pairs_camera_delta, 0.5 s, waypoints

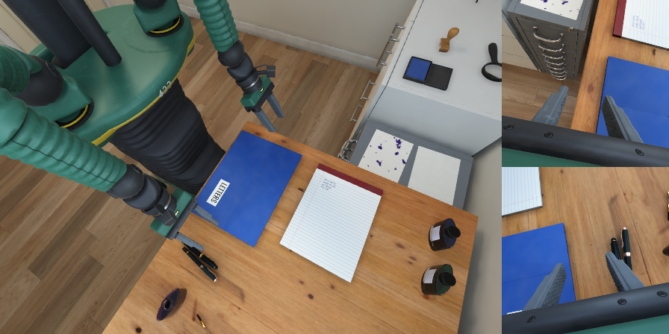R -123 183 654, 53 59 61, -48 80 -35, 64. L 83 -154 804, 52 59 61, -49 80 -36, 55. Base. Camera 1474, -8 -44 -89

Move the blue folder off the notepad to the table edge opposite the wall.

R: position x=-3 y=-4 z=-17 rotation rx=+1.0 ry=-1.8 rz=+0.8 grip=+46 | L: position x=+2 y=-10 z=-13 rotation rx=+0.9 ry=-1.5 rz=+0.6 grip=+54 | base forward=+0 left=+0 turn_left=+0.0
